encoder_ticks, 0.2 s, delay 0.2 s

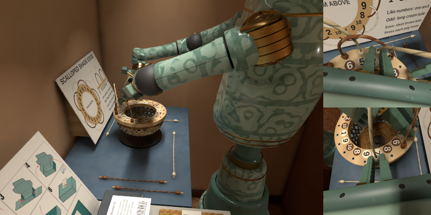R joints 60 23 -63 44 139 -102 -70, 509 -134 159, -28 68 -67, 93 37 -2, 12. L joints 67 5 -97 76 41 -70 99, 559 -51 159, 69 -16 -71, -24 -97 -1, 11. Torso joints 449. Base. Camera 92 882 651, 26 -85 -46, -95 -30 3
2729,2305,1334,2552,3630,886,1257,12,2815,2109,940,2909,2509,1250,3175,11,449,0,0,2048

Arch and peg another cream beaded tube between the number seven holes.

2726,2294,1334,2533,3624,888,1245,0,2808,2103,937,2890,2501,1267,3168,0,448,0,0,2048
